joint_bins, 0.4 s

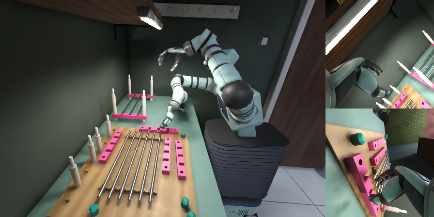R joints 116 30 -79 102 65 -58 32, 542 168 55, 57 7 -82, 2 99 10, 38, tips 12 14 105, 18 64 106, 4 64 105. L joints 143 83 -63 111 115 -101 86, 537 172 385, 41 -8 -91, -89 16 -42, 43, tips 9 -11 104, 18 -67 106, 4 -67 105. Torso joints 71. Base. Camera 519 915 512, 3 -90 -42, -100 -5 4

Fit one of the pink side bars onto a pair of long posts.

116 124 125 128 111 130 132 119 128 128 128 128 128 128 128 128 128 128 128 128 128 128 128 128 137 128 128 128 128 128 128 128 128 128 128 128 128 128
